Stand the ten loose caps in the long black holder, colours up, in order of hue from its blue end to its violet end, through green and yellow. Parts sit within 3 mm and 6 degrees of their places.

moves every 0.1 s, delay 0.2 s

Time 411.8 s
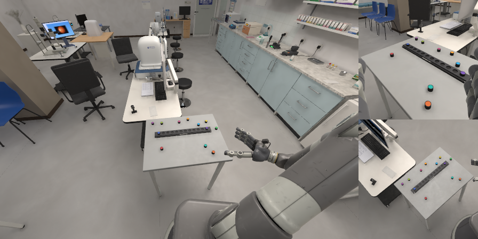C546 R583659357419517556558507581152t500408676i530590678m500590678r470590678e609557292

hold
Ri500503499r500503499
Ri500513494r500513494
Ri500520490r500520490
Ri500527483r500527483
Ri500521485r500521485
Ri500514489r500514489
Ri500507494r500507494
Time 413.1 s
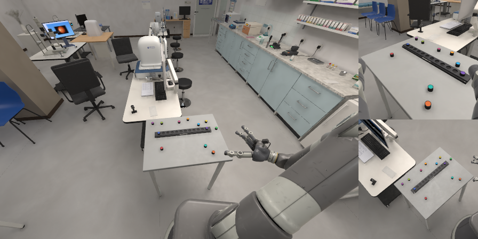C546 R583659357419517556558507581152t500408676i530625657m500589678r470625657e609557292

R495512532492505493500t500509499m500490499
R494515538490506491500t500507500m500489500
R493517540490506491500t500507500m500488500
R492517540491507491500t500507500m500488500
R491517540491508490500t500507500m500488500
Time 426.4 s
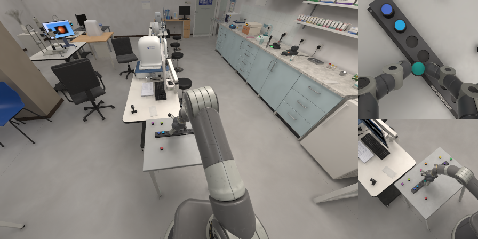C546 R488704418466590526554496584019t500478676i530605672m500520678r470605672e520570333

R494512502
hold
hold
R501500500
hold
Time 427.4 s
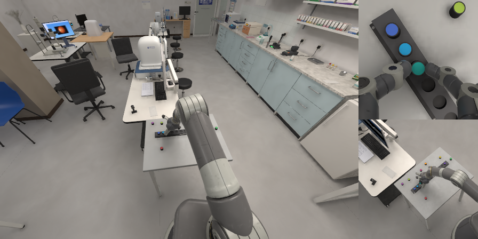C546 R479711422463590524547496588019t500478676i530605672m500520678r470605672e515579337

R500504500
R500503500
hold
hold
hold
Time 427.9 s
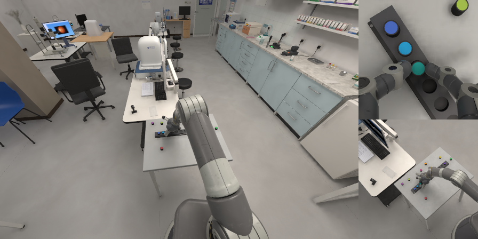C546 R479713422463590524547496588019t500478676i530605672m500520678r470605672e515580337

hold
hold
R499499499
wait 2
R500500500
hold
Rt500503499i500503498m500496499r500503498
R500501500t500499500i500501500m500499500r500501500
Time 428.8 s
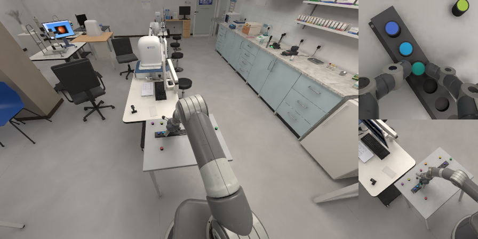C546 R479713421463590524547496588019t500478676i530605672m500520678r470605672e515580337

Rt500498500m500501500
R500501500t500497500m500503500
R500501500t500496500i500499500m500504500r500499500
R500500500t500491500i500506496m500508500r500506496
R501493500t500488500i500513491m500509500r500513491
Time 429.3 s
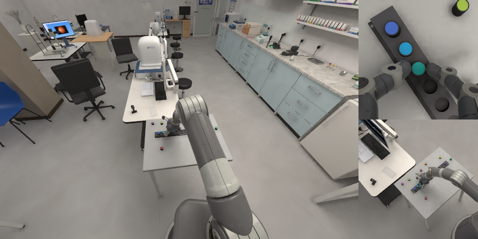C546 R479713422463590524547496588023t500476676i530605672m500523678r470605672e515580337

R504481501t500491500i500515490r500515490
R515475502t500496500i500511492r500511492
R533477504500501500500i500507494r500507494
R548484506500502500500i500505495r500505495
R554492507500503501500i500504496r500504496
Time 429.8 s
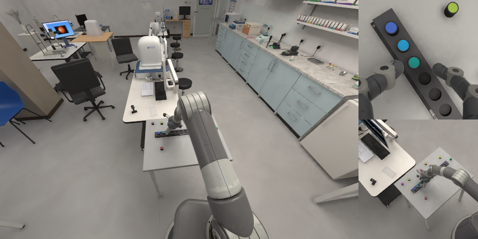C546 R483706422463590524547495588044t500465676i530619662m500532678r470619662e517575336

R554498507499504501500
R554500507500505500500e524500505
R554500507500505500500e524501504
R555500507500505501500e526502504
R555500507500505501500
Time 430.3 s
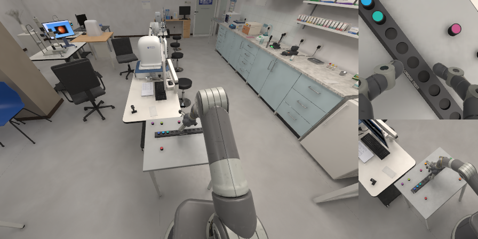C546 R513703426465590527554495584044t500465676i530624657m500532678r470624657e531571337

R554500507500505500500
R554500506500506500500
R555500506500506500500
R555500507501505500500
R554500507501505500500
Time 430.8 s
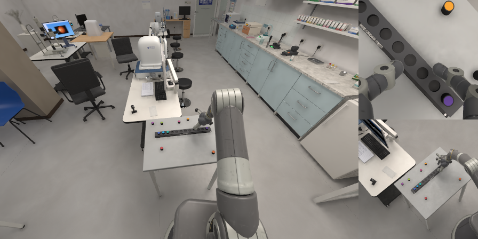C546 R543702431467589531562496578044t500465676i530624657m500532678r470624657e546573339

R554500507500505501500
R554501507500505500500
R552506506501505500500
R545512505501504500500
R533516504501503500500
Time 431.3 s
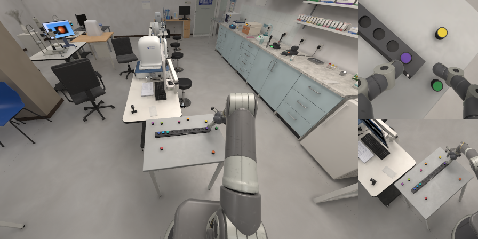C546 R573703435470589534569496572044t500465676i530624657m500533678r470624657e560579341

R517517503
R506512501
R501505500
hold
hold
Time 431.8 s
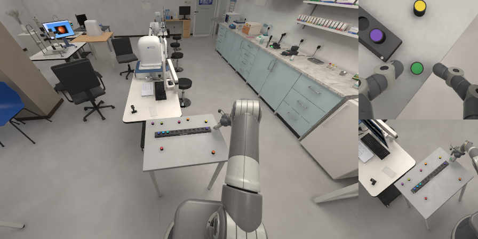C546 R585710437470589536572496570044t500465676i530624657m500533678r470624657e569588343

hold
R500505500t500505500m500495500e497505503
R500510499
R499513500t500505500m500495500
R500512500t500505500m500495500
R500509500t500505500m500495500
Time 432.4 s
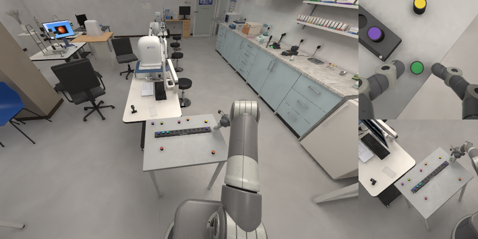C546 R585712436470589536572496570038t500468676i530624657m500529678r470624657e568590344

R499505500t500505500m500495500
Rt500505500m500494500
R500501500t500505500m500495500
Rt500505500m500494500
R500498500t500501500m500497499
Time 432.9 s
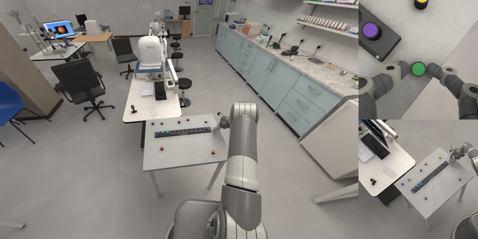C546 R585717436470588536572496570023t500475676i530624657m500522678r470624657e569593345

R499489499t500504498i500496504m500492497r500496504
R496479499i500493506r500493506
R484471498t500506498i500493506m500491497r500493506
R470469496499499500500i500492506r500492506
R458478495499497500500i500492506r500492506
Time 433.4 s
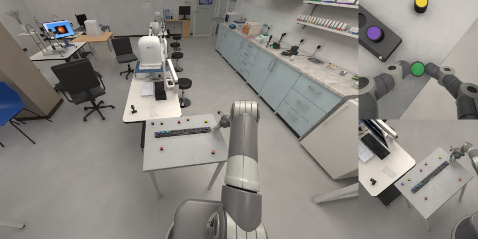C546 R584712436471588536572495570020t500477676i530621660m500520678r470621660e568589343

R451490495500496500500i500492506r500492506
R448497494500495500500i500492505r500492505
R449499494499494500500i500493504r500493504
R448499493499494500500
R448500493499495500500i500495503r500494503
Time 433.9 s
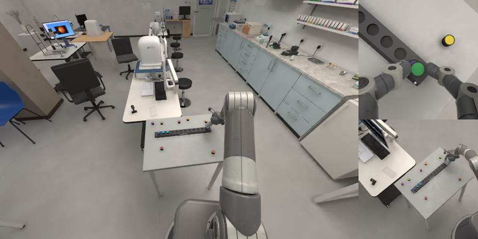C546 R562703433469588535568495573019t500477676i530609669m500520678r470609669e556576340

R449500494500495500500i500495503e475494498
R449500494500494500500e475496498
R448500494500494501500e476496497
R448500493500495501500e477497497
R449499493500495500500
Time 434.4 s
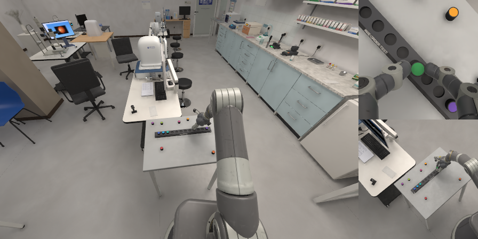C546 R533702429466589531560495580019t500477676i530601673m500520678r470601673e543572339

R449499494500495500500
R449501494500495500500
R449504494500495500500
R455510495500495500500
R464515495
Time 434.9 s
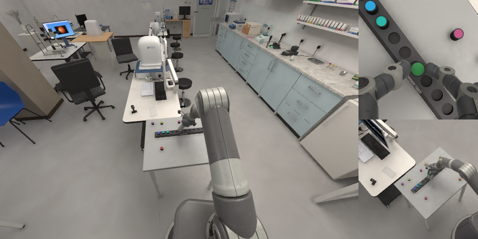C546 R504703425462589527551496586019t500477676i530601674m500520678r470601673e530571337

R479517497500498500500
R492515499
R499509500
R500502500
hold
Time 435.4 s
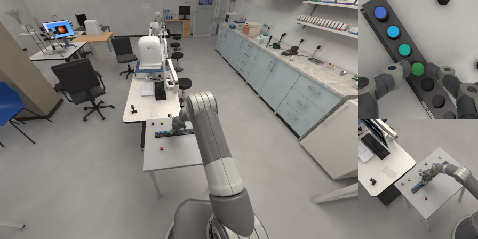C546 R488710423461589525546496588019t500477676i530601674m500520678r470601673e523577338

hold
R500502500
R500505500
R500506500
R500505500
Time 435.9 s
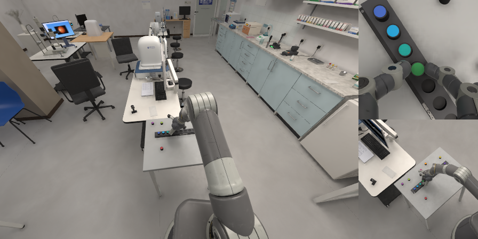C546 R488711423461589525547496588019t500477676i530601674m500520678r470601673e523578339

R500503500
hold
hold
hold
R501501499t500503499m500496499
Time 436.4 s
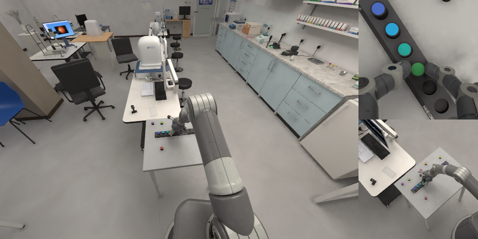C546 R488713423461589525547496588019t500477676i530601674m500520678r470601673e523579340

R501502500t500501500m500499500
Rt500498500m500501500
R500501500t500497500m500502500
Rt500495500m500503499
R500498500t500491500i500507496m500509499r500507496
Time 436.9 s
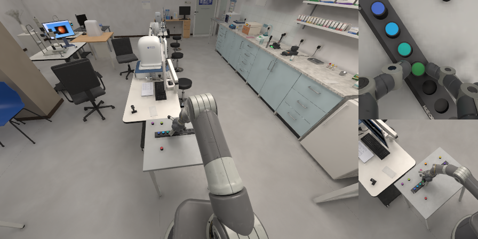C546 R488713423461589525547496588021t500477676i530601674m500521679r470601673e523579340

R499491501500501500500t500486500i500515490m500511499r500514491
R496485504500503500500t500490500i500516489m500508500r500518488
R487484514500507500500t500496500i500515489r500515489
R476487525500511500500i500510492
R470492531500514500500i500507495r500506495
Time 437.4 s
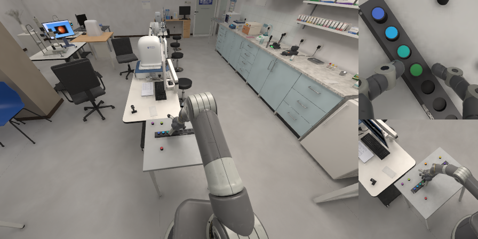C546 R487710424461589526549496587043t500465676i530613666m500532678r470613666e522577338

R469497532501516500500i500504497
R470500533501516500500
R470502532501516500500
R472504528501517500500
R477506523502516500500
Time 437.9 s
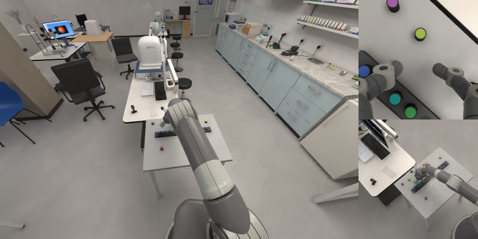C546 R472706440469589534570497572044t500465676i530625657m500532678r470624657e504588337

R485508515502511500500
R493509508501506500500
hold
R500502501
R500500500501500500500
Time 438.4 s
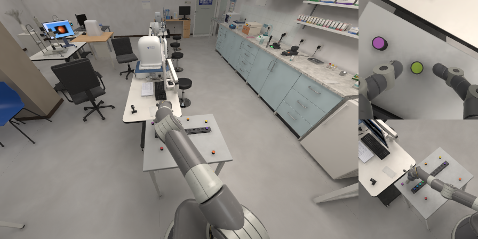C546 R462710451478589541584496554044t500465676i530625657m500532678r470624657e493605335

hold
R501501500t500504500m500496500
R501505499m500495500
R501510499t500505500
R501512499t500504500m500495500
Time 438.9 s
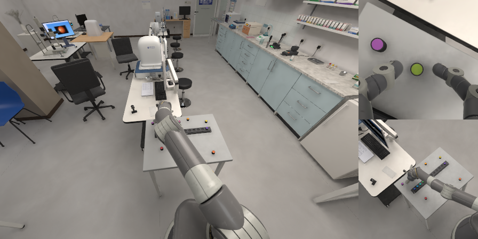C546 R462710451478588542585496553043t500465676i530625657m500532678r470624657e493605335

R501512499t500504500m500495500
R500509499t500504500m500495500
R500506500t500504500m500495500
Rt500504500m500495500
Rt500504500m500495500
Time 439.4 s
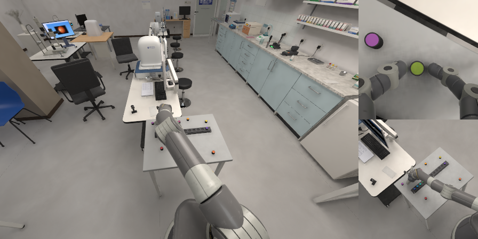C546 R462716450478588542585496553029t500472676i530625657m500524678r470624657e493609336

Rt500504500m500495500
R500498499t500500501m500499500
R501490499t500502499i500498501m500495498r500498502
R504480497500498500500t500504498i500494505m500493497r500494505
R517475488500493500500t500506498i500493506m500492497r500492506e508463497
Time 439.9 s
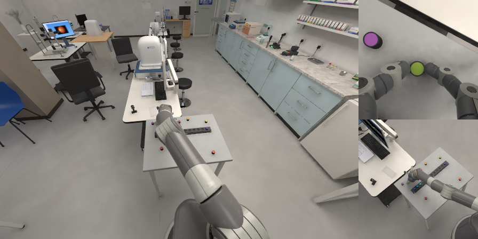C546 R462717450478588542585496553021t500475676i530625657m500520679r470624657e494609336

R531477479500488500500i500492506r500492506
R539485473500485500500i500492506r500492506
R542494470499484500500i500492506r500492505
R543500468499484500500i500492505r500492505
R542501469499484500500i500493505r500493505
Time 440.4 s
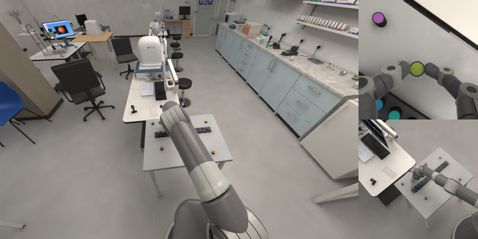C546 R474706442472588539575495566019t500476675i530614665m500519678r470614665e502588336

R538504472499483500500
R532508476498484501500i500496502r500494504
R522511485498489501500i500499500r500494503
R512512492499494500500
R504509497i500498501
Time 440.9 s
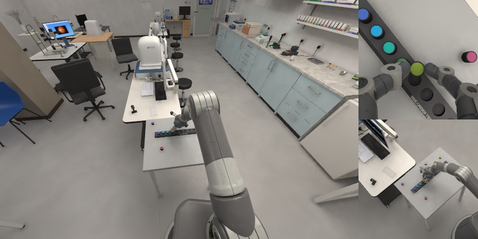C546 R494707427462588529552495585019t500476675i530605672m500519678r470604672e526575339

R501503499499499500500
Ri500496502
hold
R500500500
R500502501
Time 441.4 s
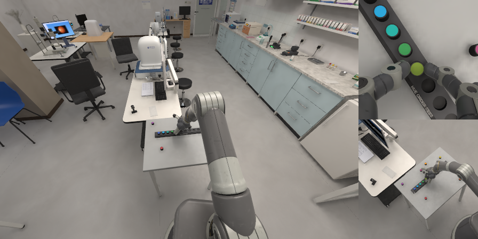C546 R498711424460588525547496588019t500476675i530602673m500519678r470600674e530577340

R500504501
R500506500
R500506500
hold
hold
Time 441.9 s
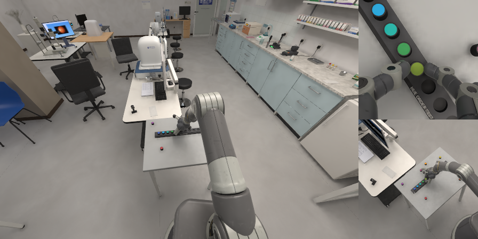C546 R498713425460588525547496588019t500476675i530601674m500519678r470600674e530578341

hold
R501501499t500502499m500496499
Rt500501500m500499500
Rt500498500m500501500
R500501500t500497500m500503500
R500500500t500495500m500504499
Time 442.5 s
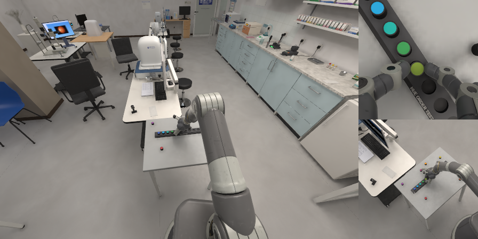C546 R498713425460588525547496588021t500476676i530601674m500520678r470600674e530579341

R500497500t500491500i500507496m500510499r500507496
R501489500t500487500i500515491m500511500r500515491
R505482502t500493500i500516489r500516490e497489494
R519480509500503500500t500498500i500515489r500514490e501490495
R533482516500506500500i500510492r500511492
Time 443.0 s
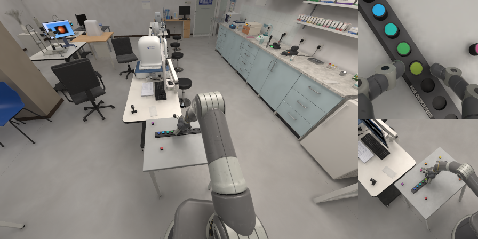C546 R498710425460588525547496588041t500466675i530611668m500530678r470610668e530578340

R543489519500510500500i500507495r500508494
R545495520500513500500
R544498521500515500500i500501499r500501499
R545500521500515500500i500501499
R545501520501515500500r500501499
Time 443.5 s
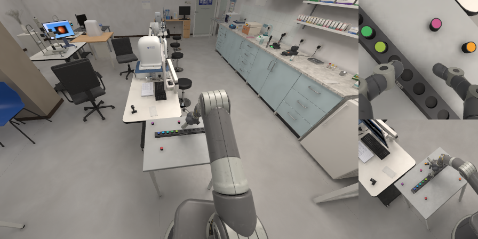C546 R518704435465588532562496579044t500465675i530623658m500532678r470624658e535575340

R545500520501515500500i500503497
R545499520500515499500
R545500521500515499500
R544501521501515500500i500503497
R543503520501515500500r500502498
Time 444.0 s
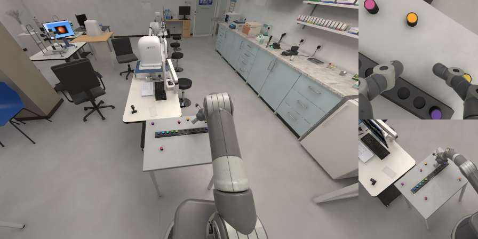C546 R543704446476588540582496558044t500465675i530622659m500532678r470623659e540581343

R538506517501514499500e503520508
R531510514501512499500e502521508
R519513509501507500500e503518506
R510513505501503500500r500503497e502513503
R503508502e501506501
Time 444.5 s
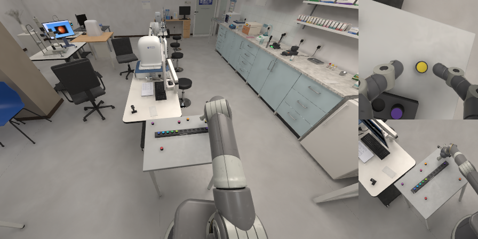C546 R564708456486588545593496536044t500465675i530622659m500532678r470623659e543592347

hold
hold
hold
R499505499t500503500i500503498m500496500r500502498
R499511499t500504500m500495500
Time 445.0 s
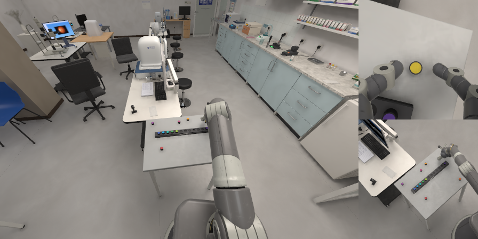C546 R565710457487588546594496534044t500465675i530622659m500532678r470622659e544595348

R499513499t500504500
R499511500t500504500m500495500
R500508500t500504500m500495500
R500506500t500504500
Rt500504500m500495500
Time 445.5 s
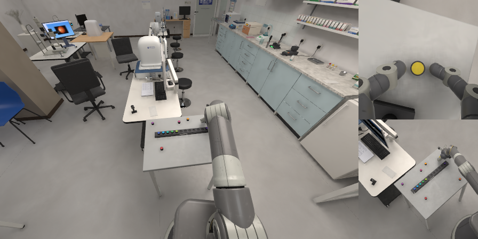C546 R565716457487588545594496535033t500470675i530624657m500526678r470621660e545598349

Rt500504500m500495500
Rt500504500
R500498500t500504500m500495500
R499489499t500499500m500499500
R496480497t500502499i500498502m500495498r500502498
